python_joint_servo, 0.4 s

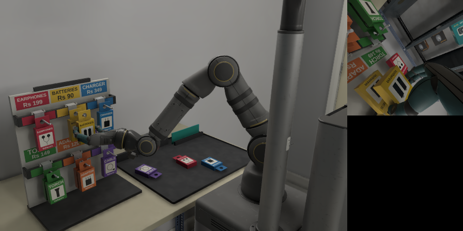R joints -27 26 20 118 5 -63 -108, 495 363 291, 98 2 19, -3 100 1, 51, tips 13 7 104, 18 69 105, 4 70 105. Torso joints 579. Base. Camera -408 795 682, 70 -63 -34, -67 -74 0
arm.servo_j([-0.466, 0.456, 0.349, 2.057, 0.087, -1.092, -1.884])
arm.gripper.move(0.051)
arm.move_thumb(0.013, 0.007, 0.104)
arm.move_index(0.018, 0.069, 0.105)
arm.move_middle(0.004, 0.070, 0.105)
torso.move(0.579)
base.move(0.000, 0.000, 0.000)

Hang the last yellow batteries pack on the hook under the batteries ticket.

arm.servo_j([-0.446, 0.526, 0.323, 1.965, 0.028, -1.054, -1.853])
arm.gripper.move(0.036)
arm.move_thumb(0.014, 0.022, 0.103)
arm.move_index(0.018, 0.059, 0.104)
arm.move_middle(0.004, 0.065, 0.104)
